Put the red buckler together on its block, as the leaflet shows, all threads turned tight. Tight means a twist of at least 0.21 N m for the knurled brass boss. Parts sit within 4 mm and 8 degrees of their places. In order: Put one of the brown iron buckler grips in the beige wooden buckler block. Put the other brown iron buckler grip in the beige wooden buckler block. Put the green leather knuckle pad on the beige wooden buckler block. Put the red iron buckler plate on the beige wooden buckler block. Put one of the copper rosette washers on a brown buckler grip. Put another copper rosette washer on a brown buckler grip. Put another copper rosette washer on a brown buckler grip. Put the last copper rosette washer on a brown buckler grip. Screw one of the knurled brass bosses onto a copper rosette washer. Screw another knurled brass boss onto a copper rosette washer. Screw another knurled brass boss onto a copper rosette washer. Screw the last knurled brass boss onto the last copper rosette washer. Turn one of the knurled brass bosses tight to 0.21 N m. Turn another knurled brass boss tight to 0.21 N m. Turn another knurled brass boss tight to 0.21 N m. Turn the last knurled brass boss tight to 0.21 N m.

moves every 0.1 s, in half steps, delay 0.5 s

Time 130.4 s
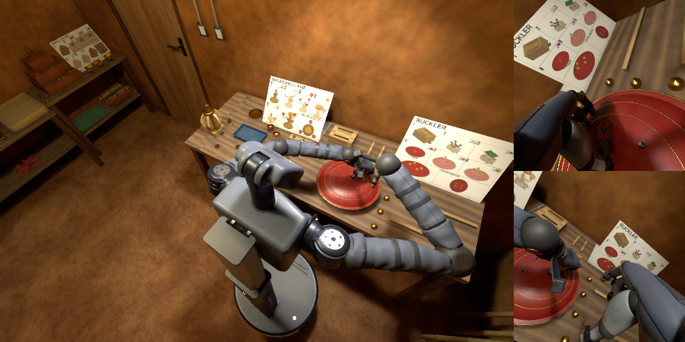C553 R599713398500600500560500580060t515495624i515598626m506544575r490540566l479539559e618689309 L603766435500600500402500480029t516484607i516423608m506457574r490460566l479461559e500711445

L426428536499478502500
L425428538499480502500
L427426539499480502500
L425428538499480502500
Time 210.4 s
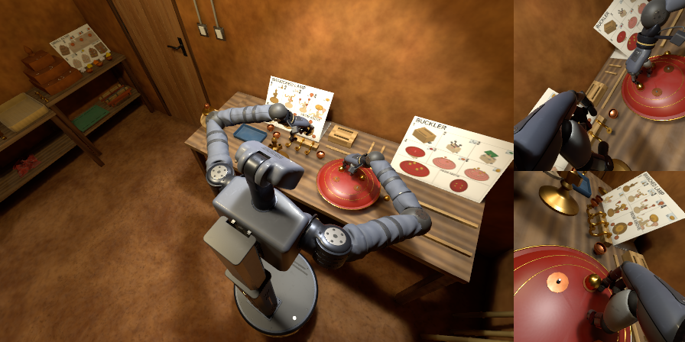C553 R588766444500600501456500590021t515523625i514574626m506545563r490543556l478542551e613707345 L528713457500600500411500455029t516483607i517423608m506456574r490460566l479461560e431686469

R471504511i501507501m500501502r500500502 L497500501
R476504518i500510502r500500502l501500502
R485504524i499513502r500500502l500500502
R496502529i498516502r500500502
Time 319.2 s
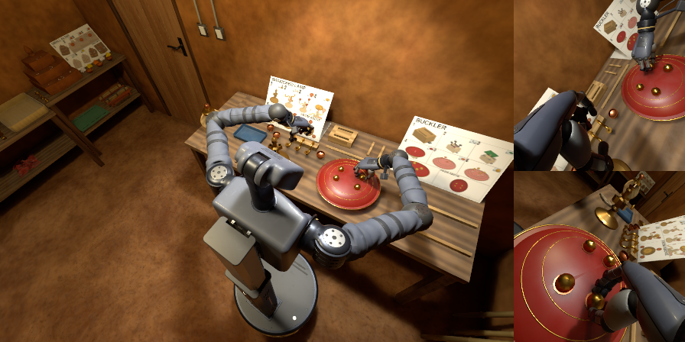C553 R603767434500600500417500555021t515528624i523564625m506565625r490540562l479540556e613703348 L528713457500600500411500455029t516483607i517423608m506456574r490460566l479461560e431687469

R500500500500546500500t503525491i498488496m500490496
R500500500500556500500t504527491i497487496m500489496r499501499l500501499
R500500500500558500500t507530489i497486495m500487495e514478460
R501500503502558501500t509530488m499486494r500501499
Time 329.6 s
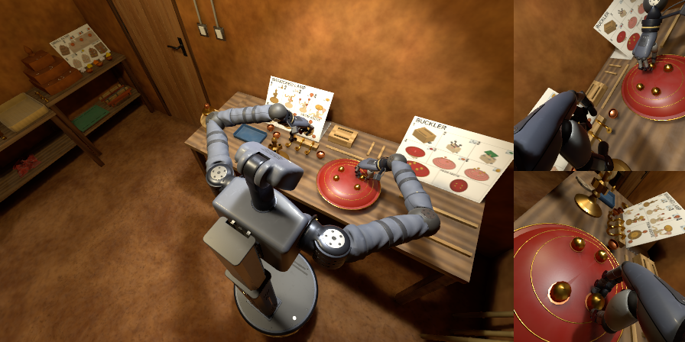C553 R603767434500600499432500574020t511528624i524562626m506564625r491541557l479540552e615701342 L528713457500600500411500455029t516483607i517423608m506456574r490460566l479461560e431687469

R503500499500484500500t522530489r500501499
Rt521531488i496485494
R495502497
Rt519531487i496483493m499487494
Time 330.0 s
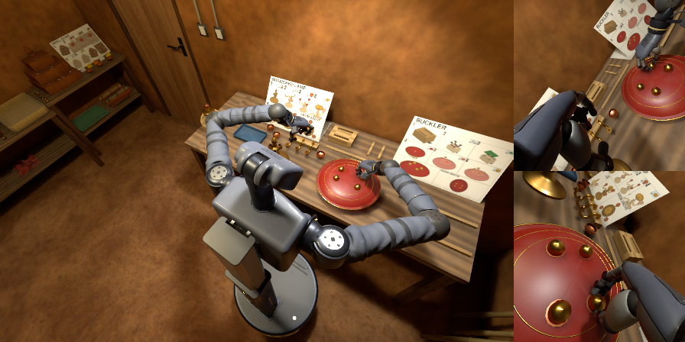C553 R602767434500600500473500596018t503529623i525559625m508565625r490542556l478541551e617695336 L528713457500600500411500455029t516483607i517423608m506456574r490460566l479461560e431687469

hold
R493502497497506501500
R493502497497522501500t520531487i496482493
R493502497498534499500
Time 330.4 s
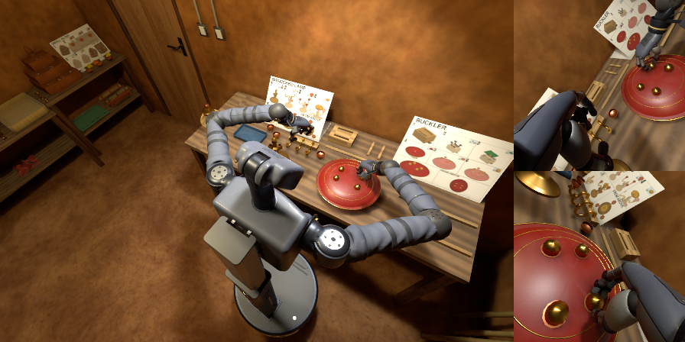C553 R604767434500600500471500596019t508528623i525562625m506562625r490543556l478542551e617694336 L528713457500600500411500455029t516483607i517423608m506456574r490460566l479461560e431687469

R493500497498540499500
R493500497498542499500
R493502497500542500500
R493500497500542500500
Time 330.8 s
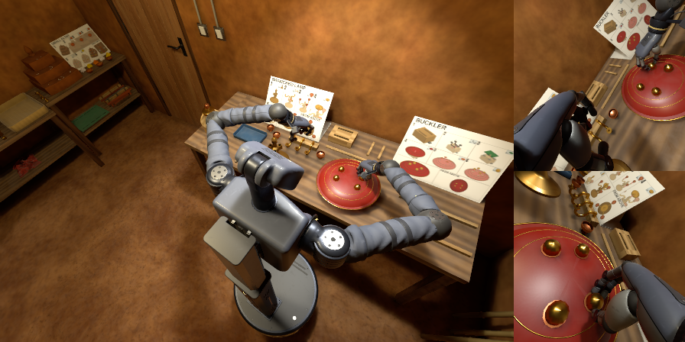C553 R603767434500600500474500597019t508529623i524562625m505562625r490543556l478542551e617694336 L528713457500600500411500455029t516483607i517423608m506456574r490460566l479461560e431687469

R495500497497542501500
R501502498498542499500t512530488m500483493
R503502495498542499500t491514495i499486495m501485494
R503500488498534499500i499486495m501485494
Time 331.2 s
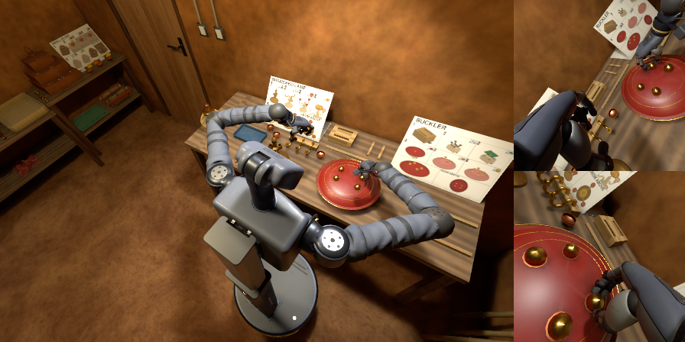C553 R603767434500600500501500600019t506529623i524563625m505563625r490543556l478542551e617690336 L528713457500600500411500455029t516483607i517423608m506456574r490460566l479461560e431687469

R501500487498520499500t490506498m500485494
R502502486t492504499i498487496m499485494r500500501l500500501
Rt490493503i500497498m499494497r500498502l501499502 L500498496
Rt490477507i501510500m500505499r500498506l501498505
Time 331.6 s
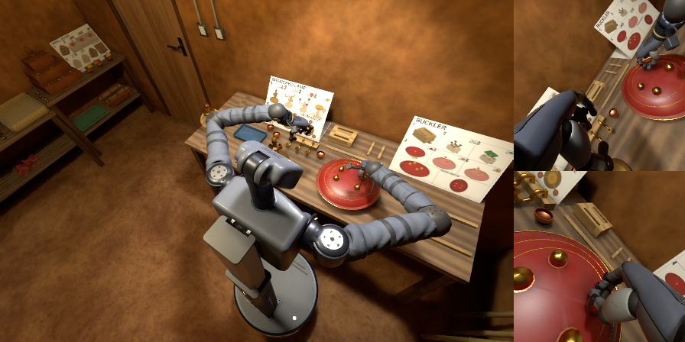C553 R602767435499600500530500595000t529552615i522557624m505561624r490543556l478542551e617691337 L528713458500600500411500455029t516483607i517423608m506456574r490460566l479461560e431687469

R504502486t489469507i501516500m500511499r500498509l501498507
Rt487466508i501515501m500511500l500499506
R507506490t486469504m500509500
Rt493488500m500502500r500500502l500500502
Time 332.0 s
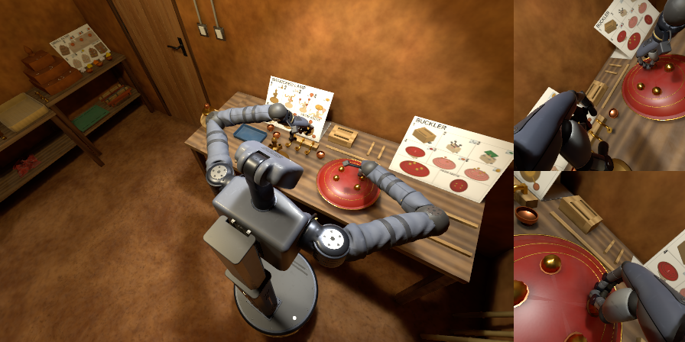C553 R602766435499600500541500591000t527551617i523557625m506562626r490543556l478542551e617693339 L528713458500600500411500455029t516483607i517423608m506456574r490460566l479461560e431687469

Rt499500500 L498500504
R498498504t502505500
hold
hold
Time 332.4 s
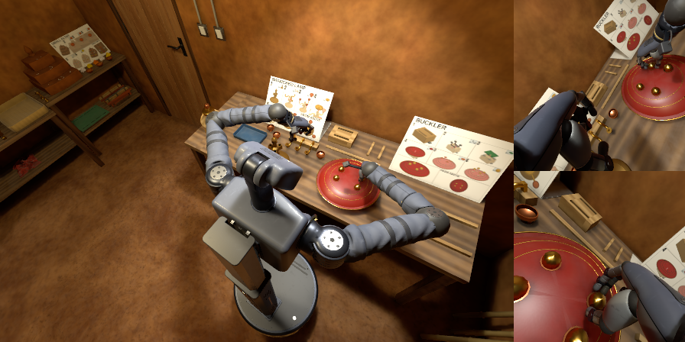C553 R603766433499600500542501591036t517522624i524572625m506574625r490540565l479539558e617693338 L528713457500600500411500455029t516483607i517423608m506456574r490460566l479461560e431687469

Rt501501500
hold
R499492497500498500500t500501500 L501500498
R499472497500494500500 L501500498
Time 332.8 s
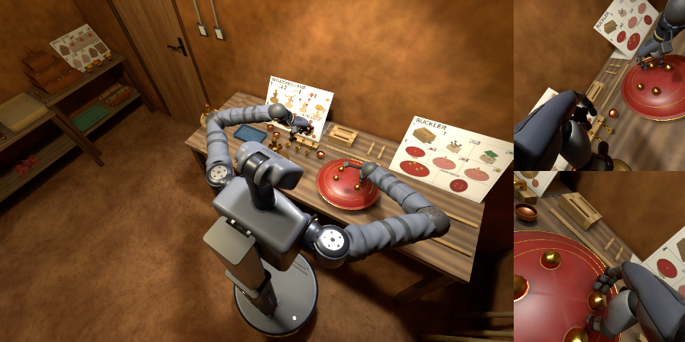C553 R602767434499600499542501591041t514518624i524574625m506574625r490540566l478539560e617693338 L528713457500600500411500455029t516483607i517423608m506456574r490460566l479461560e431687469

R500460496500488500500
R497468492500480500500
R493484492500472500500e504482482 Le500502500
R493496490500466500500e503484484 Le500504500
